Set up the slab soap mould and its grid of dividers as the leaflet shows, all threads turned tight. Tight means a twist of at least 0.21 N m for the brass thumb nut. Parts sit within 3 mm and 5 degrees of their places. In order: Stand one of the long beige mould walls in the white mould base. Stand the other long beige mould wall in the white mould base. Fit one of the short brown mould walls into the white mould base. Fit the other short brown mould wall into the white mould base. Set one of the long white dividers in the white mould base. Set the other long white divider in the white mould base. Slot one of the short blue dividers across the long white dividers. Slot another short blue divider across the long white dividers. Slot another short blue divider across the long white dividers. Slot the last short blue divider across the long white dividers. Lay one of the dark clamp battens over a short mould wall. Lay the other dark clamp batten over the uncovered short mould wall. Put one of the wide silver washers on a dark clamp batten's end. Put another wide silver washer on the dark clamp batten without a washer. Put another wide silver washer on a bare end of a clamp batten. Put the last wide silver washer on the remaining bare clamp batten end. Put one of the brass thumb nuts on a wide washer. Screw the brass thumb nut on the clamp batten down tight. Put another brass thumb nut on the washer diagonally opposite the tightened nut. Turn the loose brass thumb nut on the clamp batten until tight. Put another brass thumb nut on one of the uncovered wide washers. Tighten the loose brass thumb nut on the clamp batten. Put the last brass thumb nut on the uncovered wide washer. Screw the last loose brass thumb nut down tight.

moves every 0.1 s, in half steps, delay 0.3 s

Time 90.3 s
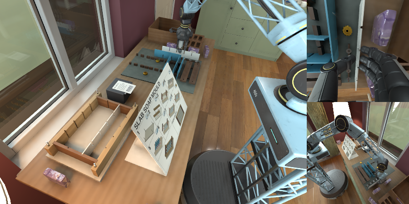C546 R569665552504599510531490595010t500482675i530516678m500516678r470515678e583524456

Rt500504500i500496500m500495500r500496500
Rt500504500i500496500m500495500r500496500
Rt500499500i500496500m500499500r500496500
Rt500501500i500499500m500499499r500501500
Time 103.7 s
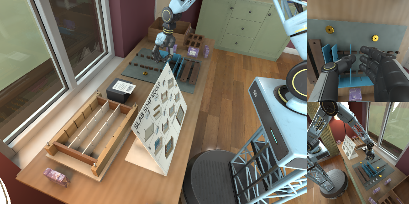C546 R531652497490599504406490533009t500483676i530515678m500515678r470515678e592496440

R509522510
R501514502
hold
hold
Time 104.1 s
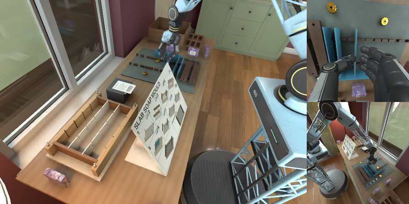C546 R539656507491599504406490533009t500483676i530515678m500515678r470515678e595501446

R500500500
hold
hold
R502506499
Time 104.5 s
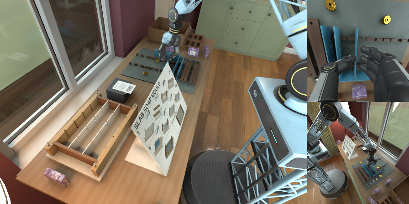C546 R539657507491599504406490533009t500483676i530515678m500515678r470515678e594501446

R503514498
R504516499498500501500
R503516501
R502520499
R499526498
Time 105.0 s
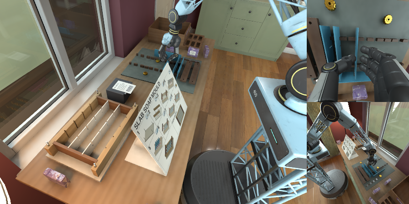C546 R539659507491599504406490533009t500483676i530515678m500515678r470515678e594502447

R499524498
R500518500
R500512500
R500506500
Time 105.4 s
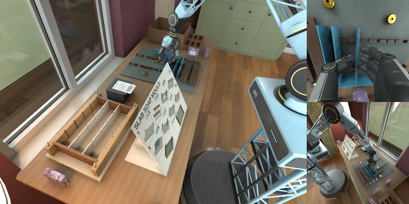C546 R539663507490599504406490533009t500483676i530515678m500515678r470515678e594504448

R500502500
hold
hold
Rt500504500i500497500m500497500r500496500
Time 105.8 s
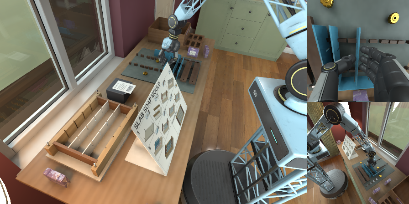C546 R539666507490599504406490533009t500483676i530515678m500515678r470515678e593506449

Rt500506500i500496500m500495500r500494500
Ri500496500m500495500
Rt500506500i500496500m500495500r500494500
R500492500t500501500i500495501m500499500r500499500
R500480500t500511495i500496498m500495497r500494497
R500462500t500521489i500491495m500490495r500489494
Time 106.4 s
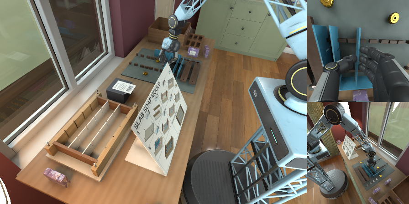C546 R539666507490599504406490533002t500487677i530512678m500511678r470511679e593506449

R502442499t500529483i500487493m500485493r500484492
R497422492500498500500t500527484m500486494r500485493e527452472
R488408479500494500500t500527485
R474420455500490500500i500486494m500486494
